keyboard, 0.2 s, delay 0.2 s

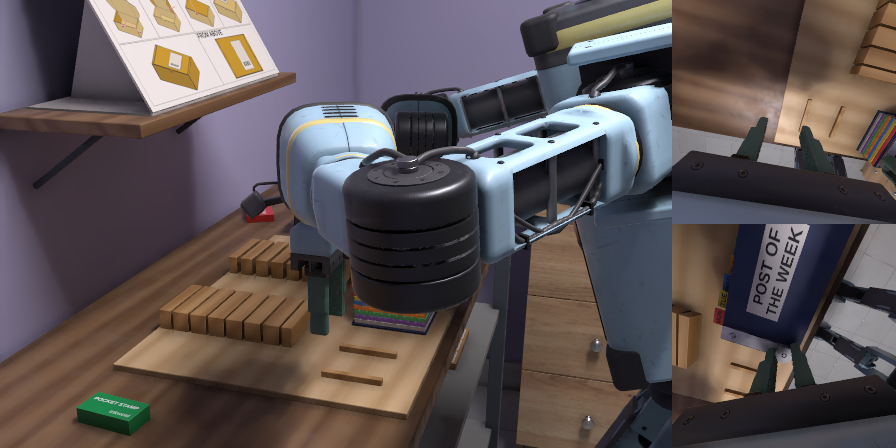R 111 424 1039, -1 100 -1, 97 1 26, 20. L -11 386 846, 0 100 0, 33 0 95, 45. Base. Camera 1357, 0 31 95, 100 0 0

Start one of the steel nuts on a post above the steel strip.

R> z16
